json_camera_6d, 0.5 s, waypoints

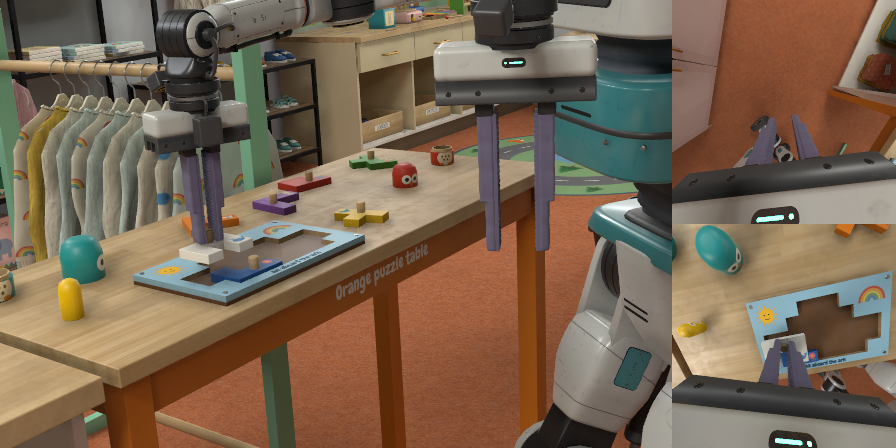R -170 11 1309, 6 96 28, 85 -19 48, 12. L 158 9 858, 7 96 28, -98 1 21, 29. Camera 430, -7 -96 -28
{"right": {"position": [-0.170, 0.011, 1.309], "rotation": [-0.518, -0.205, 0.830, 0.853, -0.194, 0.485], "gripper": 0.012}, "left": {"position": [0.158, 0.009, 0.858], "rotation": [-0.200, 0.287, -0.937, -0.977, 0.009, 0.212], "gripper": 0.029}}

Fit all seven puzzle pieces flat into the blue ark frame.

{"right": {"position": [-0.172, 0.022, 1.312], "rotation": [-0.521, -0.204, 0.829, 0.851, -0.196, 0.487], "gripper": 0.000}, "left": {"position": [0.158, 0.009, 0.858], "rotation": [-0.199, 0.287, -0.937, -0.978, 0.010, 0.210], "gripper": 0.029}}
